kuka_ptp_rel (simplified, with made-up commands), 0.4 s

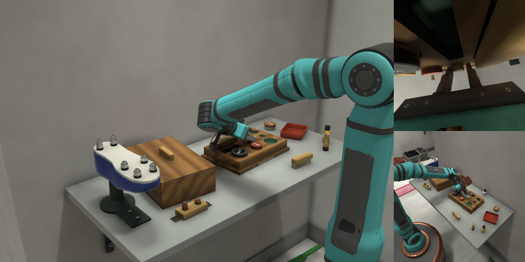R joints -20 -6 125 -59 74 114, 580 -6 61, 28 -77 -57, 94 35 -1, 32. Camera -588 659 640, 86 -34 -38, -38 -92 -2

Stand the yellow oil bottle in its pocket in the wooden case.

PTP_REL {A1 0.07, A2 -0.40, A3 -0.52, A4 0.20, A5 0.42, A6 -0.84}
